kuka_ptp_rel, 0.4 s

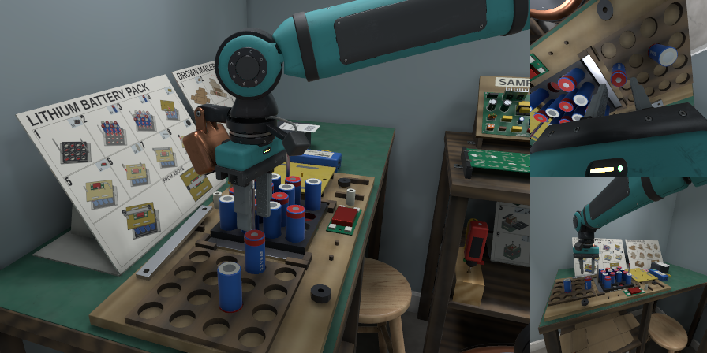R joints -24 -5 108 0 76 31, 556 220 924, 0 0 -100, 13 99 0, 40. Camera 289 711 1217, 42 -83 -38, -90 -45 -1

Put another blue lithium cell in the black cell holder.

PTP_REL {A1 -0.03, A2 0.13, A3 0.80, A4 0.00, A5 -0.93, A6 0.03}
